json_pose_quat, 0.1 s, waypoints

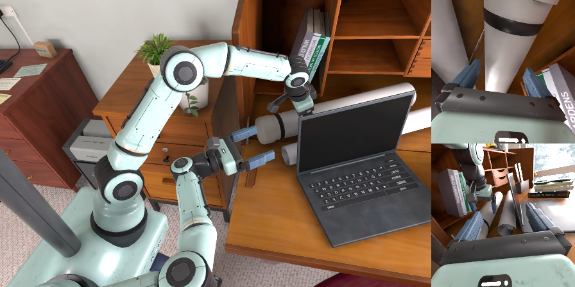R 248 386 156, 78 63 5, 63 -78 0, 94. L 339 602 92, 15 35 -92, -51 83 23, 94. Camera 365 -129 726, -31 62 -73, 94 32 -12
{"right": {"position": [0.248, 0.386, 0.156], "rotation": [0.241, -0.652, -0.228, -0.681], "gripper": 0.094}, "left": {"position": [0.339, 0.602, 0.092], "rotation": [0.118, -0.252, 0.948, 0.154], "gripper": 0.094}}

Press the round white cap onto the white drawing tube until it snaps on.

{"right": {"position": [0.247, 0.386, 0.156]}, "left": {"position": [0.334, 0.588, 0.151], "rotation": [0.116, -0.251, 0.948, 0.155]}}
